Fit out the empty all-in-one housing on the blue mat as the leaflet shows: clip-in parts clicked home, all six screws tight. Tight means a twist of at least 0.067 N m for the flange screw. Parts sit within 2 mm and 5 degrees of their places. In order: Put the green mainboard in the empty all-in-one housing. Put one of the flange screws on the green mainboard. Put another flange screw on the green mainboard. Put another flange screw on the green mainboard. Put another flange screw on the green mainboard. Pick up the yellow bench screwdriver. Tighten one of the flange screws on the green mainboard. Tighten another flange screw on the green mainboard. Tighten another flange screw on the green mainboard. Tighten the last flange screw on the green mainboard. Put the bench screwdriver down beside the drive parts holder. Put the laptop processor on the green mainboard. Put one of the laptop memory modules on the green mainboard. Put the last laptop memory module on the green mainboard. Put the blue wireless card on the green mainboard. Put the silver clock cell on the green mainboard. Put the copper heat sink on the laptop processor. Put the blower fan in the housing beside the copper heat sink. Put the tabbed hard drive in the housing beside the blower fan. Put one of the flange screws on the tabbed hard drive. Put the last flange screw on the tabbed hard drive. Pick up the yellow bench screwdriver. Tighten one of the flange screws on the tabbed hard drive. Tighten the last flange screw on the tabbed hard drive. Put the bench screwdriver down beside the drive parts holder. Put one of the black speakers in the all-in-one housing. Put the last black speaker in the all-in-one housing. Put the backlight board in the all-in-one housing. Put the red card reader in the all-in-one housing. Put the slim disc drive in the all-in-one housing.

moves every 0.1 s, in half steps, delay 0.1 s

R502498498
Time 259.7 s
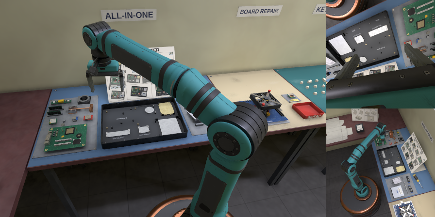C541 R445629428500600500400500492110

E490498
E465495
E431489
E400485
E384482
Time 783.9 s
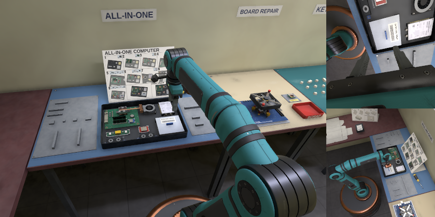C541 R515653435500600501479499598060

done
